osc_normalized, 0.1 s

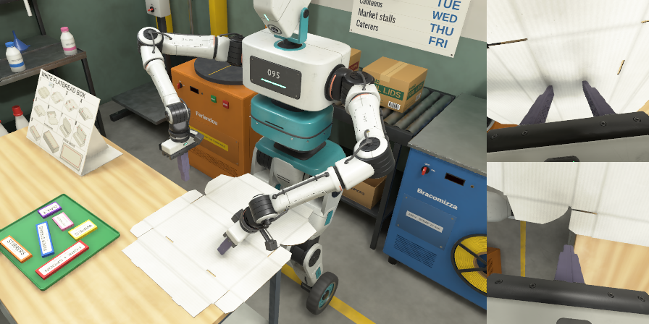R 395 -193 862, 0 0 -100, 100 -2 0, 0. L 505 131 840, -3 -50 -86, 100 -3 -2, 66. Base. Camera 1119 747 1784, -60 -54 -59, -66 75 -2

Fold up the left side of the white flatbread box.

[0.000, 0.000, 0.000, 0.000, 0.000, 0.000, 1.00, -0.030, -0.002, -0.018, 0.000, 0.000, 0.000, -0.03, 0.000, 0.000, 0.000]
